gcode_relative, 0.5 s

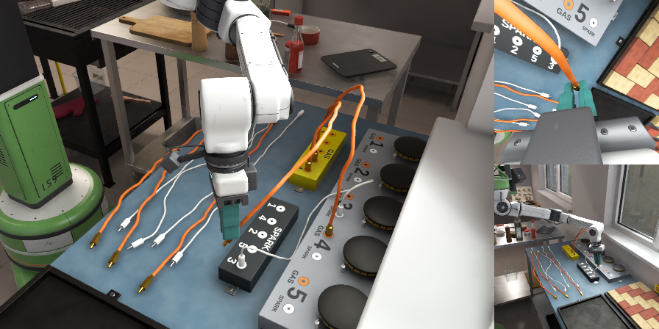R 878 -273 174, 11 -14 -98, 64 -75 18, 12. Base. Camera 1153 -726 721, -37 70 -61, 88 48 1

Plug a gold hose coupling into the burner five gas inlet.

G91 G1 X65.3 Y33.6 Z-16.2 A14.5 B-12.4 C-9.5 S0.0
